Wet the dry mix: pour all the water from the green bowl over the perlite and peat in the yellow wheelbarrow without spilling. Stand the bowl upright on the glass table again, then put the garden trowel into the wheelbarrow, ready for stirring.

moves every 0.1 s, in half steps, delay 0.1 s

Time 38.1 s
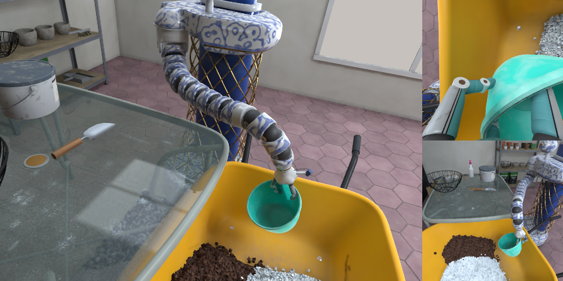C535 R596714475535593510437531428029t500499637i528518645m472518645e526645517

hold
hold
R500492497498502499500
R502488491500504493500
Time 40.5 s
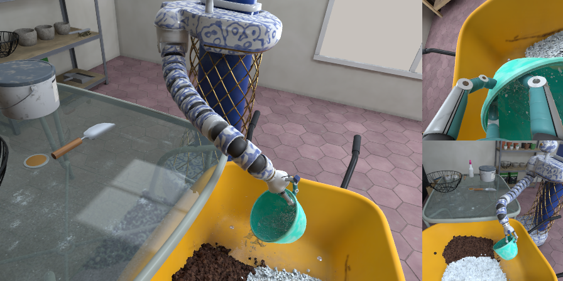C535 R593697453575566504443568454029t500501635i526522647m474518648e504651506

R493482477500510493500i511494498m490496498
R494482478502510491500i510493498m489494498
R496482479500508490500i508492499m492492499
R495482481500508490500i506491501m495490500
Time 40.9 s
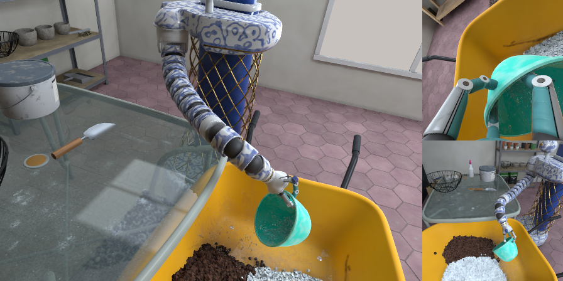C535 R592695449578562501444571457035t500503634i529523645m469521645e502651505

R495480481500508490500
R493480480500508490500
R494478478500508490500
R493478477497508490500
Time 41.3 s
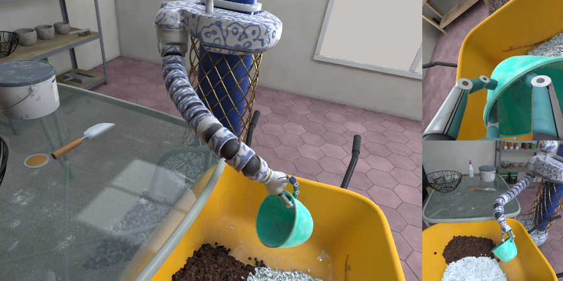C535 R591692445581558498446574460035t500503634i529524646m468520646e500652504

R493478477497510490500
R491480478500510490500
R491478478500510490500
R491478478500508490500
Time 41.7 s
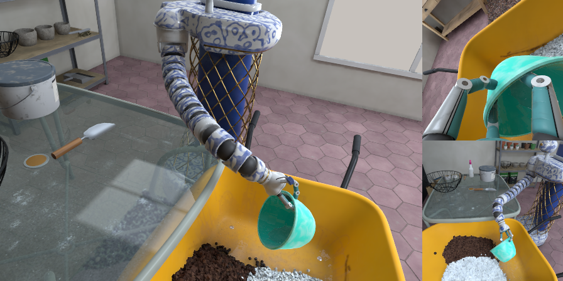C535 R590689441584554494448577462035t500502634i529523646m468520646e498653504

R491478478498508489500
R493478480500508487500
R493478477498508489500
R493476477500508490500
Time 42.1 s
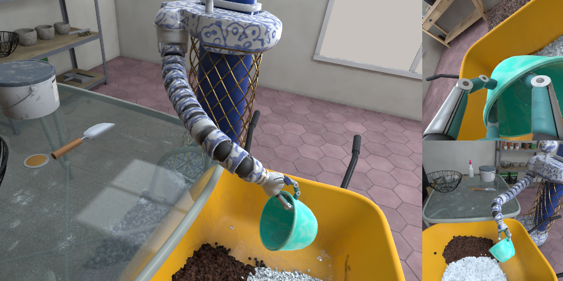C535 R589686438587549490451580464034t500502634i529523646m468519646e496653504

R493476477500508490500
R491474478500510487500
R490474477500510487500
R489474479498510486500
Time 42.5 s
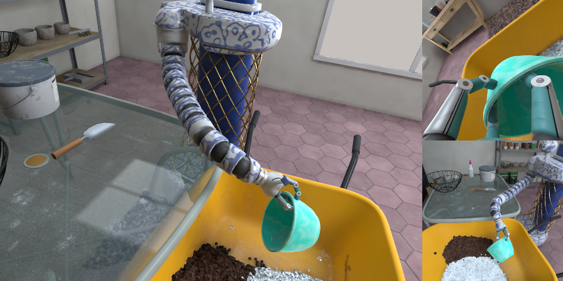C535 R588682434589543486455583467035t500502634i529523646m468520646e495653503

R489470479498508486500
R487468478497508488500
R487466478498508486500
R485466476497508485500
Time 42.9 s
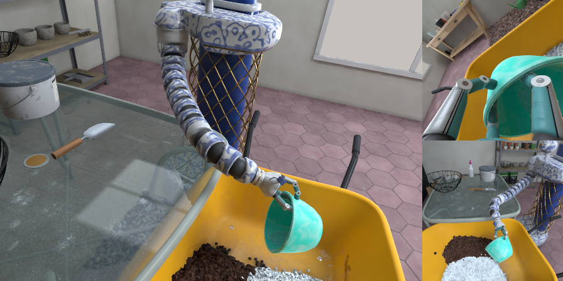C535 R586678430591537482459585468035t500502634i529523646m468520646e493655503

R487466478497508485500
R487466478497508485500
R487466478497508485500
R486464479497508485500
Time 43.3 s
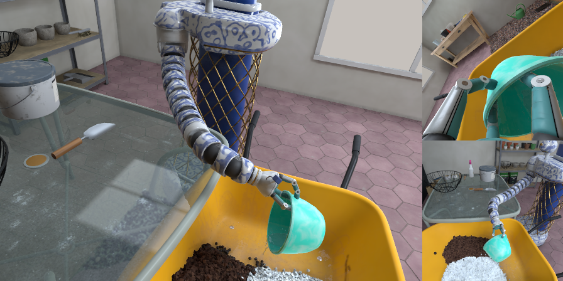C535 R584673426593529477465588468035t500502634i529523646m468519646e491656502

R480458480496508482500
R476448482496508479500
R472440484494506478500
R470436487495506476500
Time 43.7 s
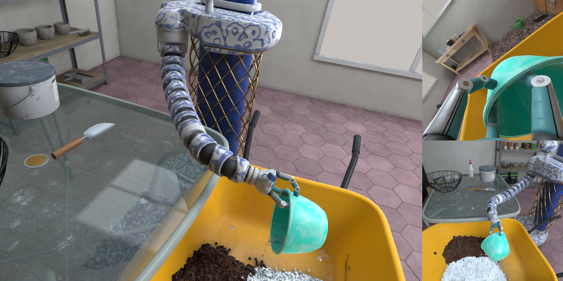C535 R581666422594520473472590468035t500502634i529523646m468519646e488657502

R470436490495504476500
R470436490495504476500
R474442491495504481500
R479452491495504484500
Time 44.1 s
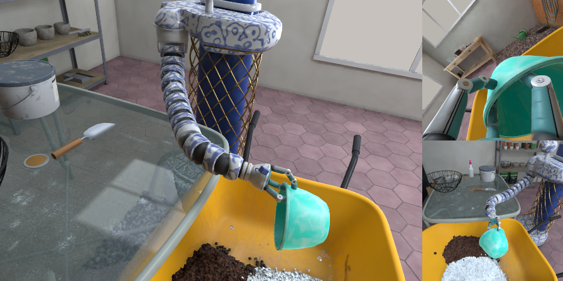C535 R577656420595508470482592466035t500502634i529523646m468520646e485660502

R485468496
R493480500
hold
hold
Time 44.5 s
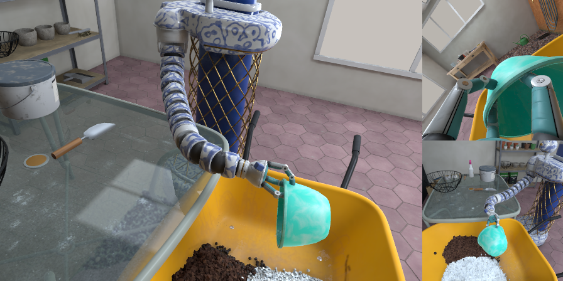C535 R574651419595502469486593465035t500502634i529523646m468520646e483660502

hold
hold
hold
hold
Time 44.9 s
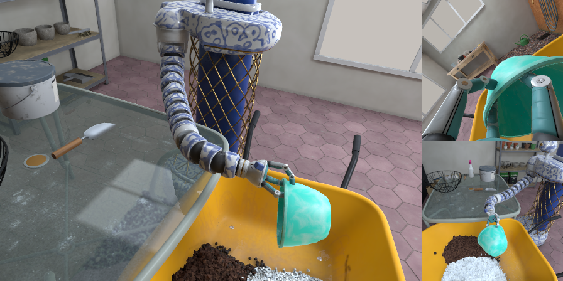C535 R574651419595502469487593465035t500502634i529523646m468519646e483660502

R500498503
hold
hold
hold
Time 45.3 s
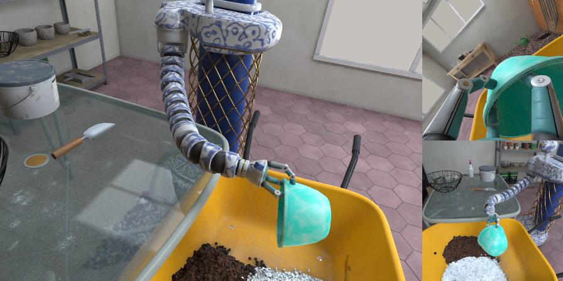C535 R575651419595502469487593465035t500502634i529523646m468519646e483660502

hold
hold
hold
hold
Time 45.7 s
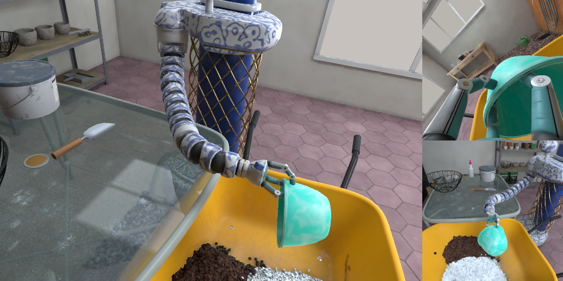C535 R575651419595502469487593465035t500502634i529523646m468520646e483660502

hold
hold
hold
hold
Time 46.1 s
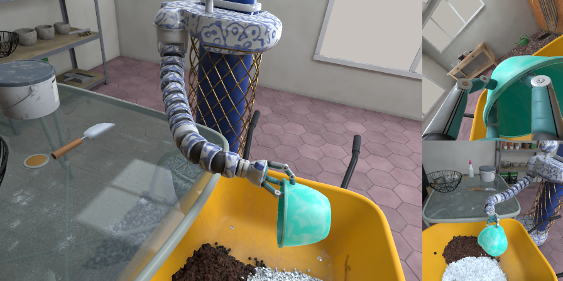C535 R575651419595502469487593465035t500502634i529523646m468520646e483660502

hold
hold
hold
hold
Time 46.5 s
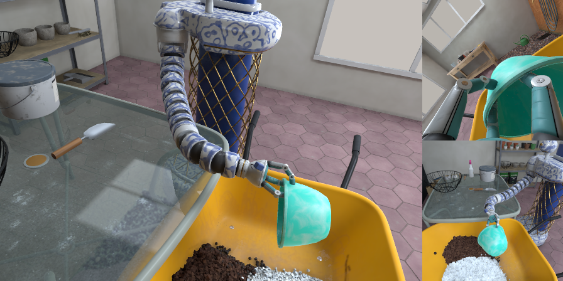C535 R575651419595502469487593465035t500502634i529523646m468519646e483660502

hold
hold
hold
hold
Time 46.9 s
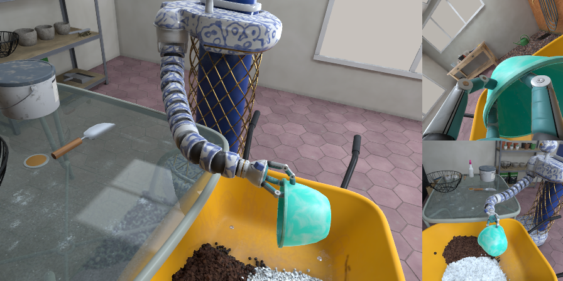C535 R575651419595502469487593465035t500502634i529523646m468519646e483660502

hold
hold
hold
hold
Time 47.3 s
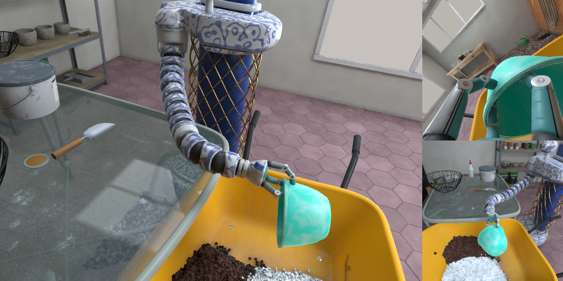C535 R575651419595502469487593465035t500502634i529523646m468520646e483660502

hold
hold
hold
R500494503e503498500
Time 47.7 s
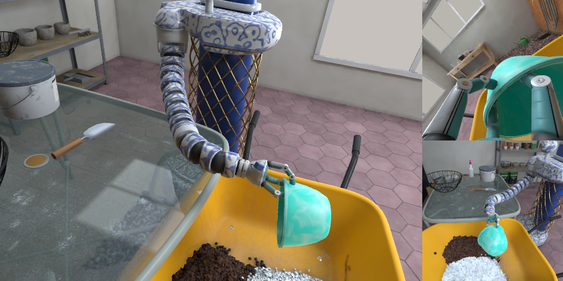C535 R575651419595502469487593465035t500502634i529523646m468520646e483660502

R500486503e503490500
R500478503e503482500
R500468503e500472500
R499460502e498462499
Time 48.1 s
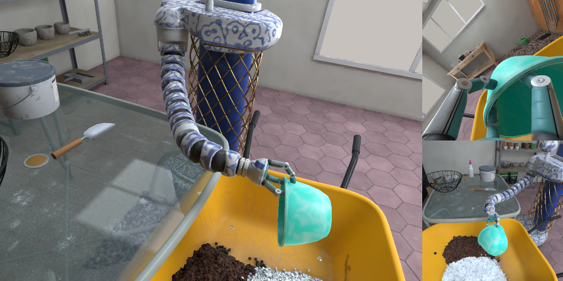C535 R575649419595502469487593465035t500502634i529523646m468519646e483659502

R499452502e498454499
R499444502e498446499
R499436502e501440498
R499428502e500434497
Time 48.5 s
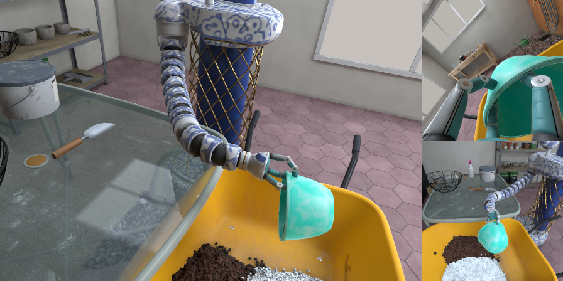C535 R575642419595502469487593465035t500502634i529523646m468519646e483653502

R500426503e500434497
R500432503e498438499
R500438503e498442499
R499444502e500446500
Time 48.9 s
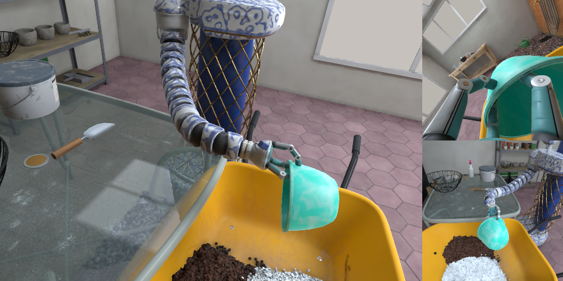C535 R575631419595502469487593465035t500502634i529523646m468520646e483643502

R500444503e500444500
R500438503e501440498
R500436503e498438499
R499436502e498440499
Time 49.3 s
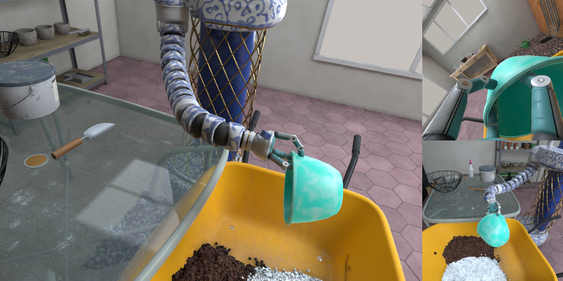C535 R575624419595502469487593465035t500502634i529523646m468520646e483634502

R499440502e498444499
R500446503e500448500
R500444503e500446500
R500444503e500444500
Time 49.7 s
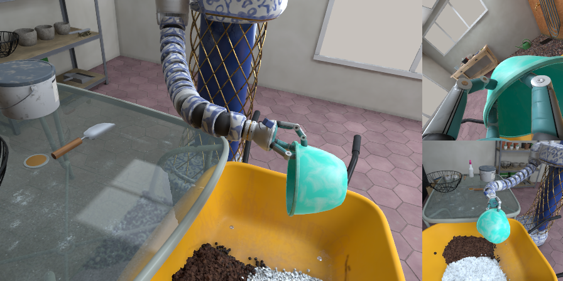C535 R575614419595502469487593465035t500502634i529523646m468519646e483625502

R500438503e498440499
R500438503e498440499
R499438504e498442499
R499440504e500442500
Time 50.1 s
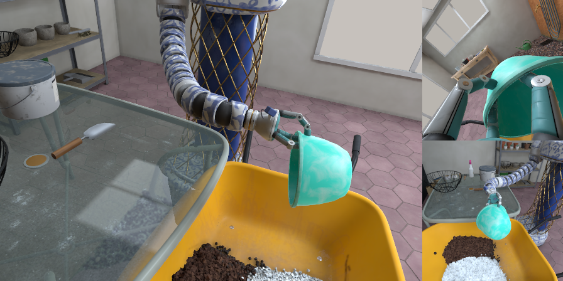C535 R574605419595502469487593465035t500502634i529523646m468519646e483616502

R500438503e501440498
R500440503e501440498
R500438503e500438497
R499436502e498436499
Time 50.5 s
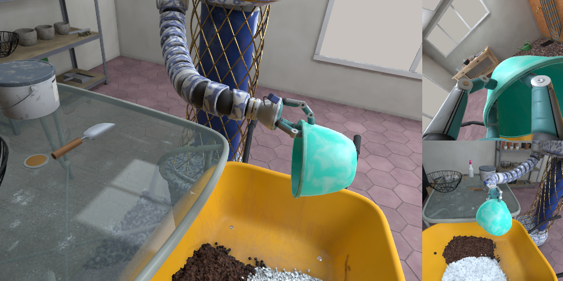C535 R575596419595502469487593465035t500502634i529523646m468520646e483607502

R499434502e498436499
R499432502e500436497
R500436503e501440498
R500438503e500440500
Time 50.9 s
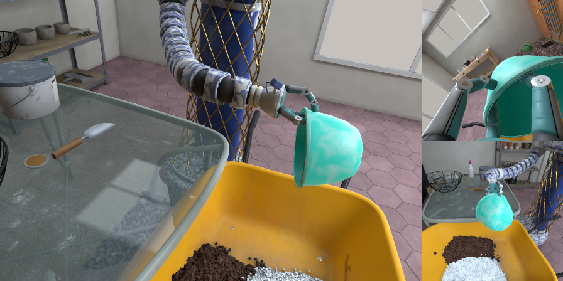C535 R574586419595502469487593465035t500502634i529523646m468520646e483597502

R500436503e498438499
R500436503e498438499
R499438504e498440499
R499438504e498440499
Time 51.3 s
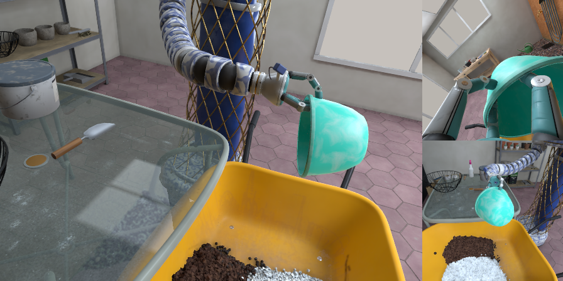C535 R575576419595502469487593465035t500502634i529523646m468519646e483588502

R499436504e500438500
R500434503e501436498
R500436503e501436498
R500434503e500436497
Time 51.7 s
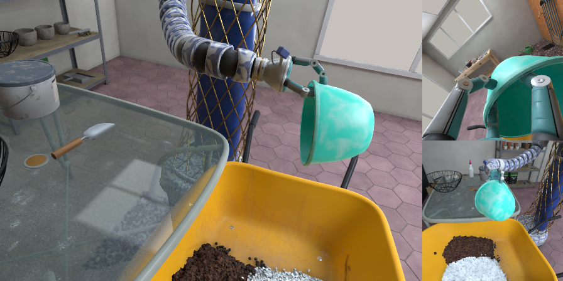C535 R574567419595502469487593465035t500502634i529523646m468519646e483579502

R500436503e498438499
R500440503e498440499
R500446503e498444499
R500454503e500450500
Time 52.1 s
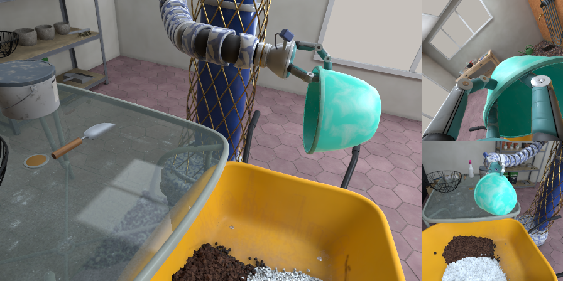C535 R574558419595502469487593465035t500502634i529523646m468520646e483569502

R499462504e500460500
R499472504e500474500
R500482503
R500490503
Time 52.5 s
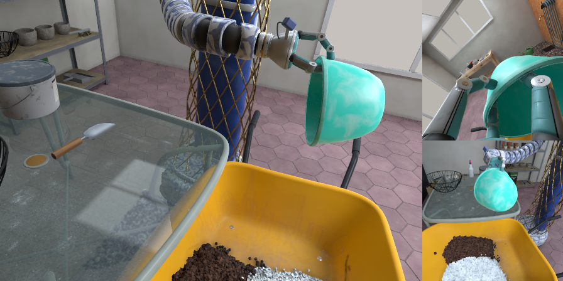C535 R574552419595502469487593465035t500502634i529523646m468520646e483562503

R500492503
hold
hold
hold
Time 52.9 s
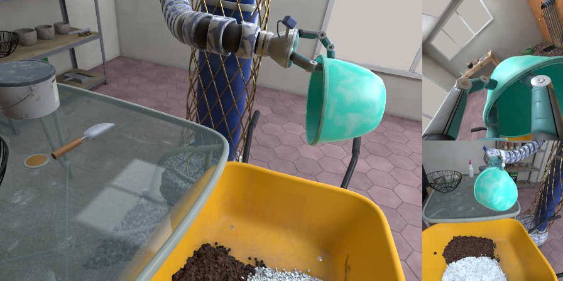C535 R574552419595502469487593465035t500502634i529523646m468520646e483562502

hold
hold
R496498509500496503500
R492502517501494508500
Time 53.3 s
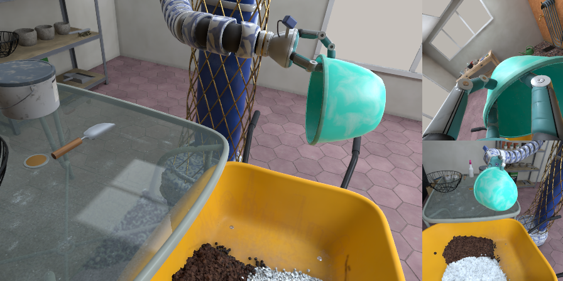C535 R574552419595502469487593465035t500502634i529523646m468519646e483562502

R485504526502490517500
R478510536503486525500
R468518546507482533500
R460526553507478540500
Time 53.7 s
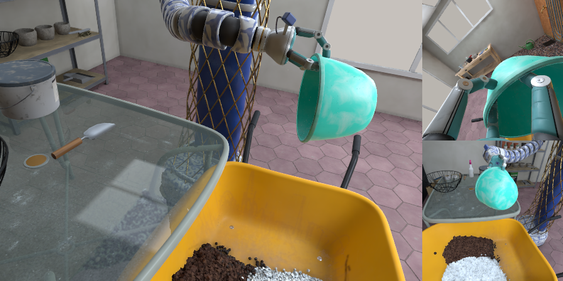C535 R572553423596511474480592466035t500502634i529523646m468520646e481560502

R452532556507476543500
R446538554506476548500
R437548553506474548500
R432560549505474549500
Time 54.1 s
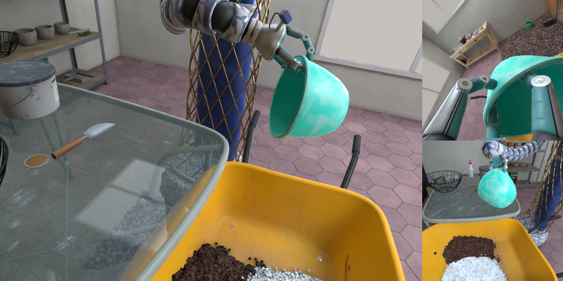C535 R565559431593534486463587466035t500502634i529523646m468520646e477555502

R423574545502472547500
R414586537499472547500
R405598529497474543500
R401606525496474542500
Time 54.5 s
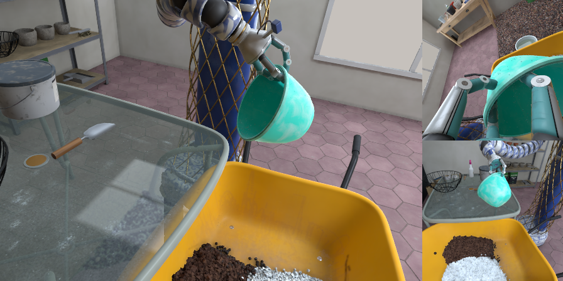C535 R553571438583556498448576460035t500502634i529523646m468519646e473549500

R401610521494474541500
R400610519493474540500
R399608514490476540500
R399606511490476540500
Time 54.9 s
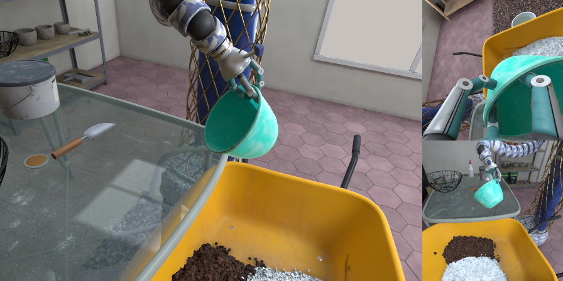C535 R537589441569572506439562451034t500502634i529523646m468519646e469548499

R398606505486476542500
R399606501484474541500
R400606497480474543500
R399604494479474541500
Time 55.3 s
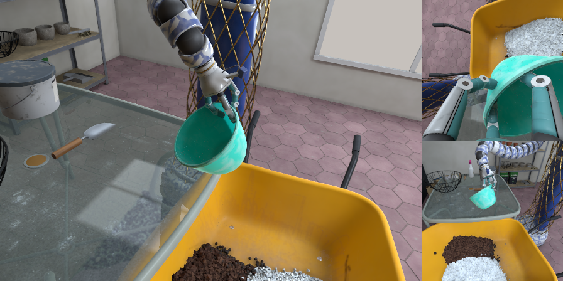C535 R520606441552585508435545438035t500502634i529523646m468519646e468551500

R403602489476474542500
R402598486476476542500
R407596484474476541500
R408596483471476541500
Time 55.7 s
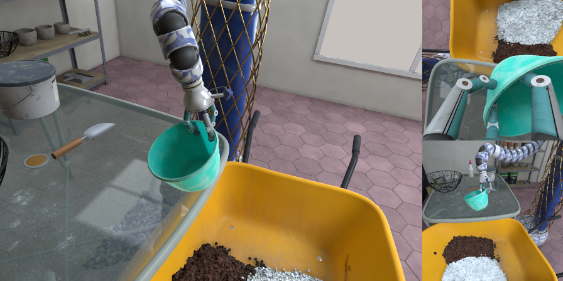C535 R504623439531595503437523426035t500502634i529523646m468519646e470559502

R409596481471474541500
R411594478470474540500
R417598480472476537500
R425600483476480532500
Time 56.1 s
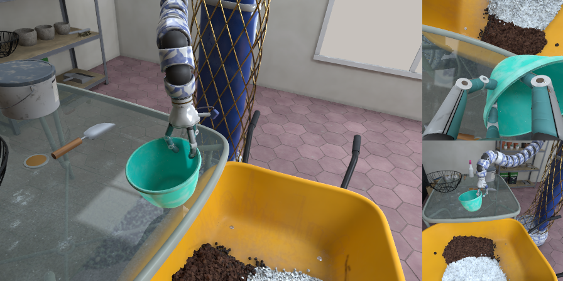C535 R489639436512599492446499416034t500502634i529523646m468519646e472571506

R448598488482486524500
R469594494
R487578500
R497556500
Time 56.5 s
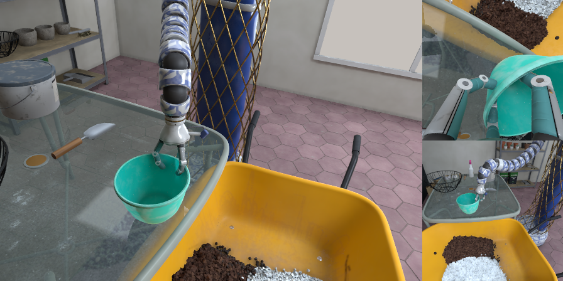C535 R480654434501599484453486413034t500501634i529523646m469519646e473583511

R502532501
R503516502497500500500
hold
hold
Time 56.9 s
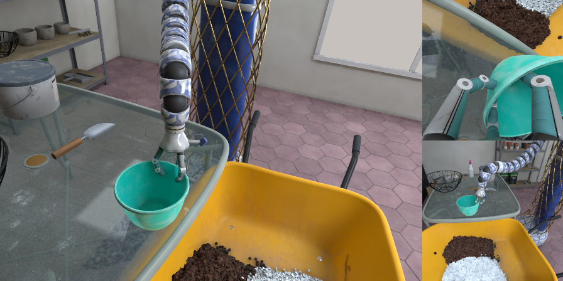C535 R480660433500599483454485413034t500502634i529523646m469519646e473587511

hold
hold
hold
hold
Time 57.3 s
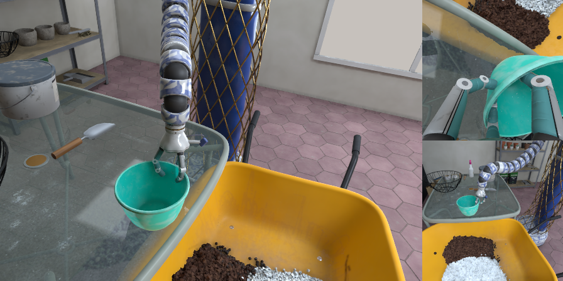C535 R480660433500598482454484413034t500502634i529523646m469519646e474588512

R500500500
hold
hold
hold
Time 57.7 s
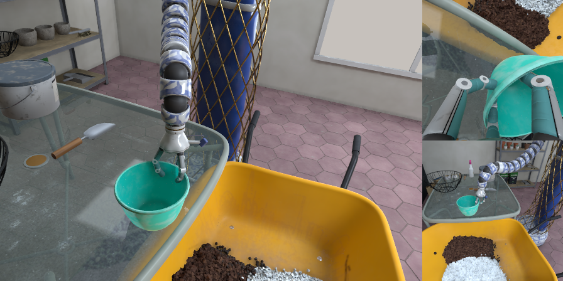C535 R480660433500598482454484413034t500502634i529523646m469519646e473588512

hold
hold
Rt500492500i503502500m497502500
Rt500491502i505502500m495502500
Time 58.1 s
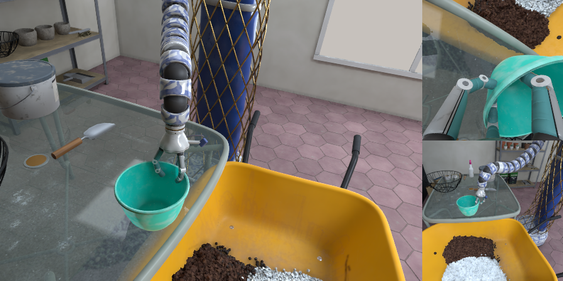C535 R480660433500598482454484413034t500501634i529523646m469519646e473588512

Ri509500500m493503500
Rt500491501i507498500m496502500
Rt500491501i502497500m500500501
Rt500490502i498498501m502499501
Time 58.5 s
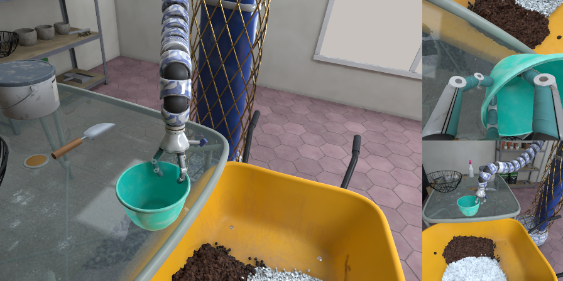C535 R480660433500598482454484413047t500491637i536522646m463521646e473588512

Rt500478509m503498500
Rt500480507i498499500
Rt500480506
Rt500487503
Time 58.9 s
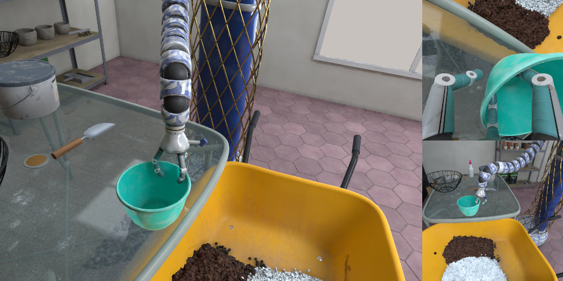C535 R480660433500598482454484413057t500469644i534521647m466520646e474588512

hold
hold
R498492499501500506500t500501500i500499500
R498482496500500510500t500505499i495496499m505497499
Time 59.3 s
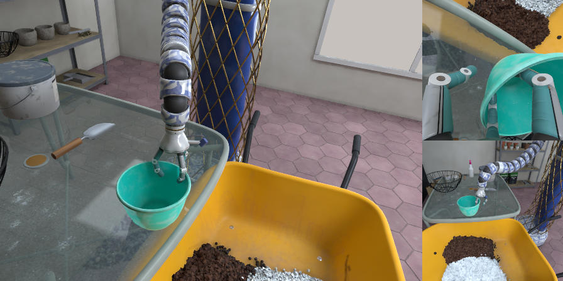C535 R480660433500598482454484413063t500459646i534520646m466520646e474588512

R498460496499500514500t500500501i500499500m500500501
R500438500498500516500t500500501
R502414507496500515500m498501501
R502400517494498511500
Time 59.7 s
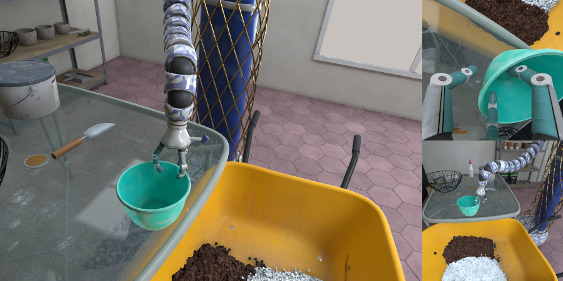C535 R480654432493598482455481413061t500461647i533519646m467519647e477585511

R480406523491490508500
R449428531487482508500
R417458537484470508500
R393486542484464508500
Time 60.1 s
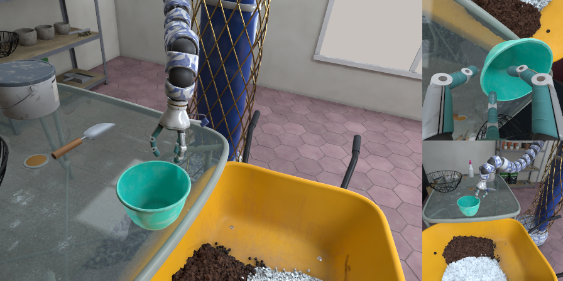C535 R478641435490597477459475412061t500461647i533519646m466519647e477585516

R379502541484458508500e358560571
R367518542486454509500e337558575
R362522546486450512500
R353526551486448512500
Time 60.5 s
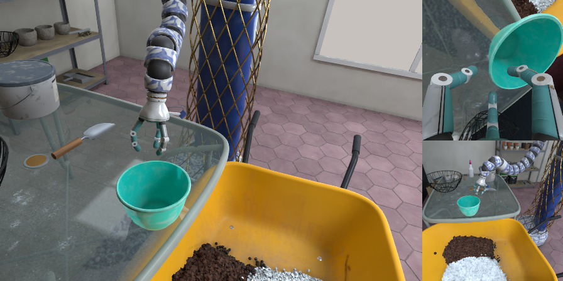C535 R459641441492594466481466408061t500461647i533519646m466519647e461595525

R362530553490448513500
R366540557495450514500
R372542556499452514500
R374550560503452515500
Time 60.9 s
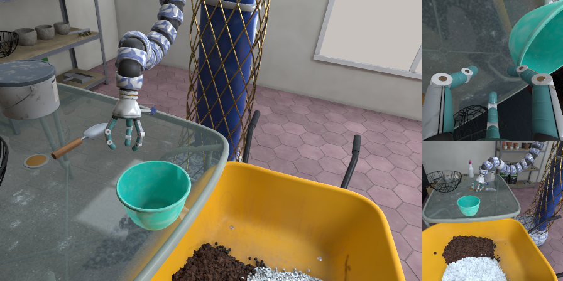C535 R437646449496591459509460409061t500461647i533519646m466519647e437603538

R378552561505454516500
R378550561507454518500
R384548563511454516500
R386544567513454515500
